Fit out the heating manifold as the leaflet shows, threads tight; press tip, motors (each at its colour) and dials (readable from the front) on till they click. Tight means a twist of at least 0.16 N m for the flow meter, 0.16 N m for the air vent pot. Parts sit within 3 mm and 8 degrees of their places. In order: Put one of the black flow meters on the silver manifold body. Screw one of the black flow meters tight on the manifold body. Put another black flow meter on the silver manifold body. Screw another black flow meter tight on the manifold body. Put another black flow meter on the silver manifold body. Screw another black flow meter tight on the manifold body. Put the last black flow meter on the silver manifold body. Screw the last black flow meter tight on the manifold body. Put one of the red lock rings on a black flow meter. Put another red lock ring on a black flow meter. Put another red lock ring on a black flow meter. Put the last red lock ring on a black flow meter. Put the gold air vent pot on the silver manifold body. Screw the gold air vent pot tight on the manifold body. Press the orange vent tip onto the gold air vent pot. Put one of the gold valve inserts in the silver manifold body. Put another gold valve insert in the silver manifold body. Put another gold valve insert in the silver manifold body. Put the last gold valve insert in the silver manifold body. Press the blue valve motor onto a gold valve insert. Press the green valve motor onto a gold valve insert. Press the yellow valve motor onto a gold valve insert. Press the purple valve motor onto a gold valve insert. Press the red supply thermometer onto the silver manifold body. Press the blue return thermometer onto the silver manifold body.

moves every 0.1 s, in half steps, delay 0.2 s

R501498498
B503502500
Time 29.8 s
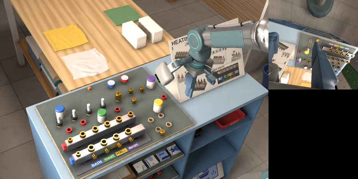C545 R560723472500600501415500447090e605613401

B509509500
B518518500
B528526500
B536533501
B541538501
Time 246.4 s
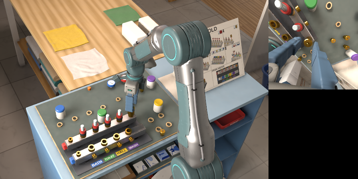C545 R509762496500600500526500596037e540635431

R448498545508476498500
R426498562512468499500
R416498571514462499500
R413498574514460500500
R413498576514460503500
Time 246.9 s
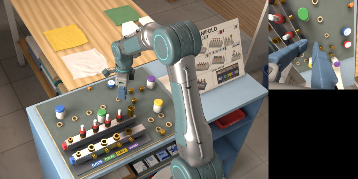C545 R495761508500600507506493600018e534638436

R412506576516462504500
R411526576516462505500
R410550575515460506500
R415568572513462507500
R423576565513466507500
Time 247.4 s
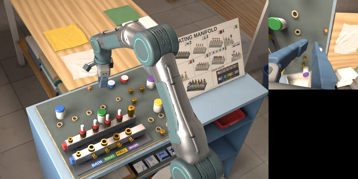C545 R469767530494598519467480592018e519654451

R445566547510474508500
R466548528507484505500
R486524512505492504500
R497508503
hold
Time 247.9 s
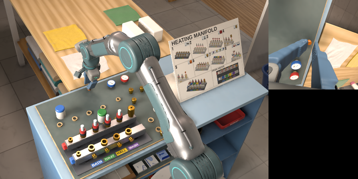C545 R455782542486596523449473582018e511669461

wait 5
R503496499
hold
hold
hold
R503504499
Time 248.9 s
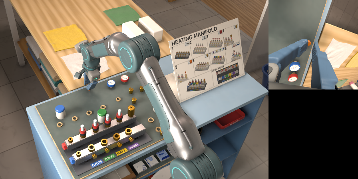C545 R455783542485596523449472582018e511669461

R503510499
R502518501
R502522501
R503518499
R503510497
hold
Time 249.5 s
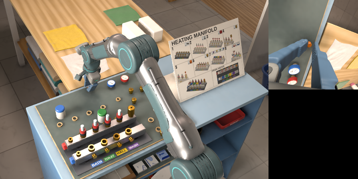C545 R455787542485596523449473582018e510671462

R501500498
hold
R501498498500502500491
hold
R501498498500500500500
hold
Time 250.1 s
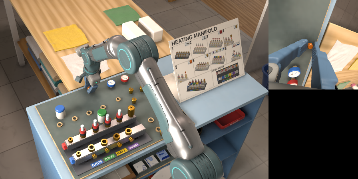C545 R456789542486596523450473582018e510672463

hold
hold
R503496499500500500494
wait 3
R501476498
R502450496
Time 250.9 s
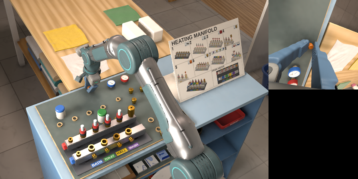C545 R456789542486596523450473582014e510672463

R512420488
R524402476
R546398455500502500500
R568408436500504500500
R581438424498504499500
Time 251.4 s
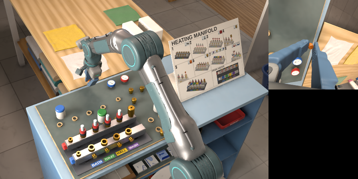C545 R459771539485596524450472582014e517657454

R587470418496504498500
R588492418499504497500
R589498415499504497500
R591500413498506499500
R589500415
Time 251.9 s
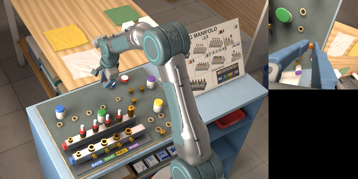C545 R479760520486596525453471583014e529641439

R586500419499504497500
R579500425497504497500
R559502443
R539504463498502499500
R517504483
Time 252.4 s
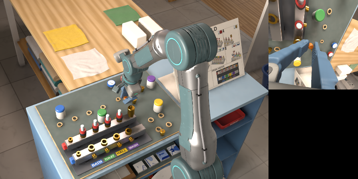C545 R504760497487596525457472586014e544630421

R506500494
hold
hold
hold
R499500497
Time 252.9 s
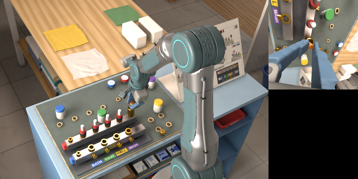C545 R507761494487596524457472586014e545630420

R497504497
R497506497
R499506497
R501506498
R501506498
R501508498
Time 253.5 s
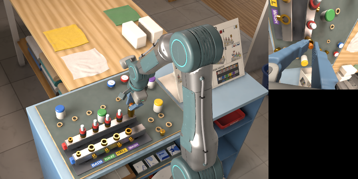C545 R506763494487596524457473586014e544630421

R501508496
R501510496
R501512496
R501510496
hold
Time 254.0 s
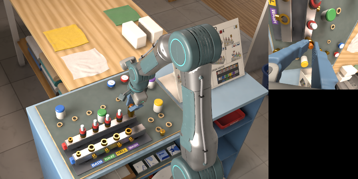C545 R506765494487596525457472586014e543631422

hold
R501498496
R501496496
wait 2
R501496496501500498515
R501496496501500498509
R501496496500500500500
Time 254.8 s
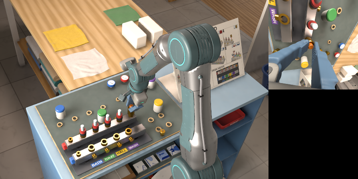C545 R506765494488596525457472586014e543631422

hold
R501498498
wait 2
R501496498
R500490500
R499474502
